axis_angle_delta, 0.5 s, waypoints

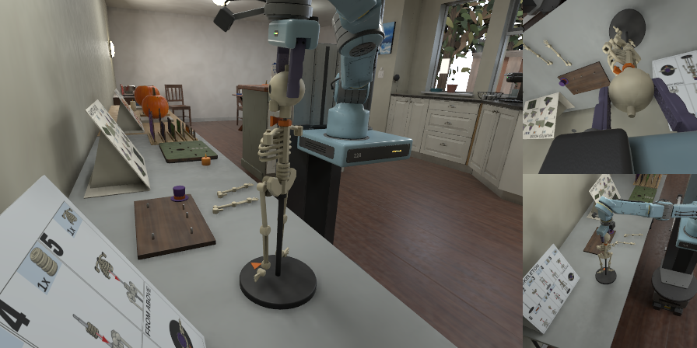R 498 -513 356, -13 2 -99, 97 -20 -13, 50. Camera 931 -744 363, -86 40 -31, 41 91 2

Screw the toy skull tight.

position: 0.0 0.0 0.0; rotation: 0.06 -0.06 1.00 0.5; gripper: 6.3
